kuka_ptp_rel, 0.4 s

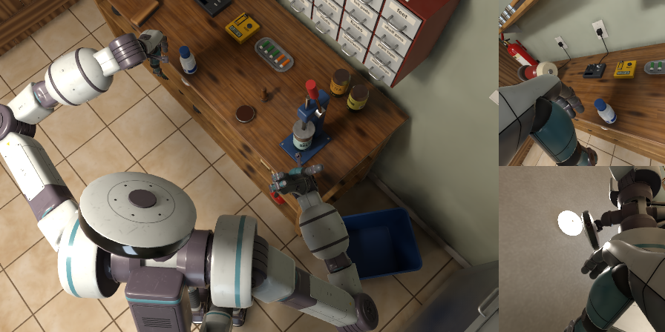R joints 8 44 3 132 23 91 -95, 344 -349 1119, -5 -39 92, -40 85 33, 102, tips 21 -3 153, 30 119 154, 6 120 154. L joints 119 46 -71 114 61 -91 64, 748 126 1053, 0 0 -100, -100 0 0, 72, tips 21 -12 154, 30 -104 155, 6 -104 155. Torso joints 357. Camera -45 -301 2307, 32 8 -94, 6 -100 -6

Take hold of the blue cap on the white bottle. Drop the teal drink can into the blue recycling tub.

R: PTP_REL {A1 5.43, A2 -8.64, A3 -14.12, A4 2.99, A5 10.68, A6 2.02, A7 5.08}
R: GRIP(102.4)
L: GRIP(72.1)
